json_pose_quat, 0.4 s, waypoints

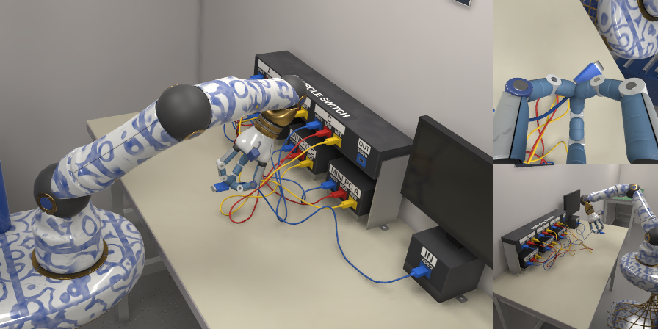R 416 -43 141, -50 4 -86, -32 92 23, 0, tips 0 -8 133, 6 4 130, -7 6 133. Base. Camera -123 -1023 909, 43 73 -53, 88 -47 7
{"arm": {"position": [0.416, -0.043, 0.141], "rotation": [0.252, 0.186, -0.947, -0.071], "gripper": 0.000, "thumb": [0.000, -0.008, 0.133], "index": [0.006, 0.004, 0.130], "middle": [-0.007, 0.006, 0.133]}, "base": [0.000, 0.000, 0.000]}

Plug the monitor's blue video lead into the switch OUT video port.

{"arm": {"position": [0.455, -0.054, 0.151], "rotation": [0.227, -0.122, -0.956, -0.137], "thumb": [0.000, 0.002, 0.125], "index": [-0.003, -0.001, 0.123], "middle": [0.006, -0.004, 0.121]}, "base": [0.000, 0.000, 0.001]}
